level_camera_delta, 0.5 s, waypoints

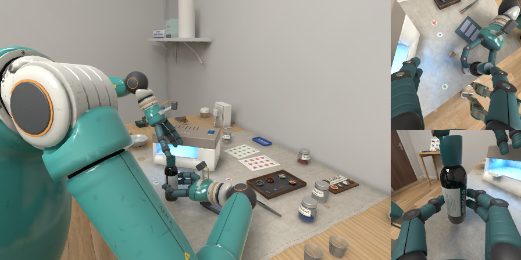R -64 408 659, -80 18 58, 59 1 81, 36, tips 0 -28 146, 12 25 147, -12 25 147. L -68 319 731, 49 85 -19, -12 -15 -98, 126, tips 0 76 145, 12 -74 147, -12 -74 147. Base. Camera 1226, 0 33 94, 100 -1 0

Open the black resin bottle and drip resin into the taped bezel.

R500500500500500500485t500507498i500494499m500494499 L500522504500499500500t500496501 B500500500
